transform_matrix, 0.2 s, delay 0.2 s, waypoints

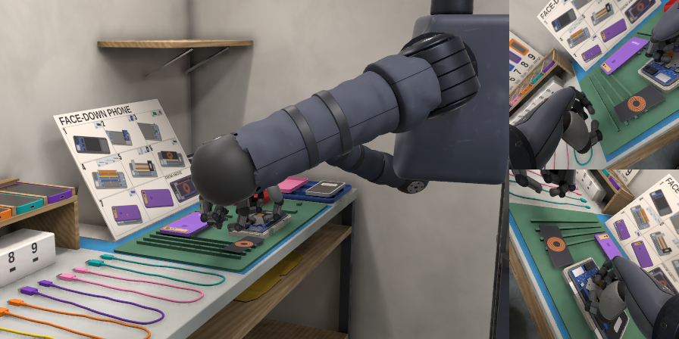R 435 -163 870, 0 0 -100, 93 38 0, 6, tips 18 31 106, 18 61 108, 6 44 69, -10 40 61, -21 40 55. L 447 47 913, 4 -1 -100, -98 22 -4, 4, tips 17 -33 106, 18 -61 108, 7 -43 74, -10 -40 66, -22 -39 59. Base. Camera 54 1215 1291, 27 -94 -20, -96 -27 0
right matrix: -0.377 0.926 -0.002 0.435 0.926 0.377 -0.001 -0.163 -0.001 -0.002 -1.000 0.870; gripper: 0.006; thumb: 0.018 0.031 0.106; index: 0.018 0.061 0.108; middle: 0.006 0.044 0.069; ring: -0.010 0.040 0.061; little: -0.021 0.040 0.055
left matrix: -0.217 -0.976 0.036 0.447 -0.976 0.217 -0.013 0.047 0.004 -0.038 -0.999 0.913; gripper: 0.004; thumb: 0.017 -0.033 0.106; index: 0.018 -0.061 0.108; middle: 0.007 -0.043 0.074; ring: -0.010 -0.040 0.066; little: -0.022 -0.039 0.059
base: 0.000 0.000 0.000

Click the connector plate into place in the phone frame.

right matrix: -0.377 0.926 -0.007 0.434 0.926 0.377 -0.005 -0.164 -0.002 -0.008 -1.000 0.867; gripper: 0.000; thumb: 0.018 0.034 0.105; index: 0.018 0.056 0.106; middle: 0.006 0.044 0.066; ring: -0.010 0.040 0.058; little: -0.021 0.040 0.053
left matrix: -0.217 -0.976 0.036 0.447 -0.976 0.217 -0.012 0.046 0.004 -0.038 -0.999 0.913; index: 0.018 -0.060 0.108; ring: -0.010 -0.040 0.065; little: -0.021 -0.039 0.059
base: 0.000 0.000 0.001
